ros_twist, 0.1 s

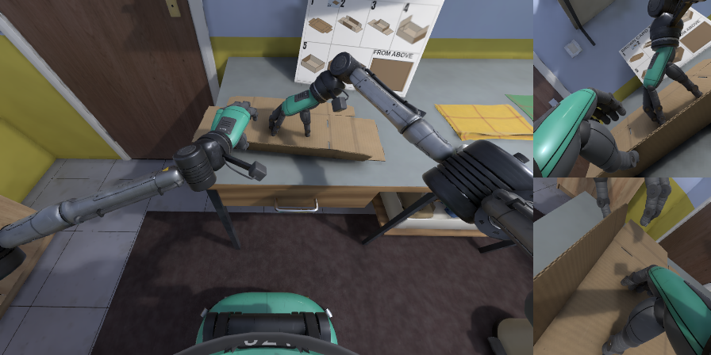R 625 -74 796, 0 3 -100, 10 99 3, 92, tips 11 -6 124, 21 100 126, 3 101 125, -13 103 121, -27 99 105. L 556 46 866, 59 -18 -78, -75 23 -62, 57, tips 14 -10 124, 21 -82 125, 4 -82 125, -13 -83 122, -28 -84 109. Base. Head 0 44. Camera 166 1 1218, 57 0 -82, 0 -100 0

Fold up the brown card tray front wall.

right_twist: {linear: {x: 0.000, y: 0.000, z: 0.000}, angular: {x: 0.00, y: 0.00, z: 0.00}}
right_gripper: {position: 0.090}
right_thumb: {thumb_x: 0.000, thumb_y: 0.000, thumb_z: 0.000}
right_index: {index_x: 0.000, index_y: 0.000, index_z: 0.000}
right_middle: {middle_x: 0.000, middle_y: 0.000, middle_z: 0.000}
right_ring: {ring_x: 0.000, ring_y: 0.000, ring_z: 0.000}
right_little: {little_x: 0.000, little_y: 0.000, little_z: 0.000}
left_twist: {linear: {x: 0.041, y: -0.006, z: 0.001}, angular: {x: 0.00, y: 0.00, z: 0.00}}
left_gripper: {position: 0.040}
left_thumb: {thumb_x: 0.000, thumb_y: 0.000, thumb_z: 0.000}
left_index: {index_x: 0.000, index_y: 0.000, index_z: 0.000}
left_middle: {middle_x: 0.000, middle_y: 0.000, middle_z: 0.000}
left_ring: {ring_x: 0.000, ring_y: 0.000, ring_z: 0.000}
left_little: {little_x: 0.000, little_y: 0.000, little_z: 0.000}
cmd_vel: {linear: {x: 0.000, y: 0.000}, angular: {z: 0.00}}
head: {pan: 0.00, tilt: 0.00}
